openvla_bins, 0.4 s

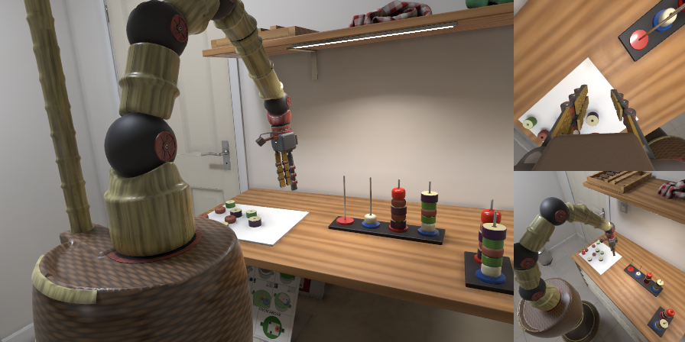R 113 39 1244, 17 95 28, 39 19 -90, 48. Base. Camera 482, -8 -97 -23

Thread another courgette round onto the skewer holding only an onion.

66 150 163 124 144 142 93 128 128 128
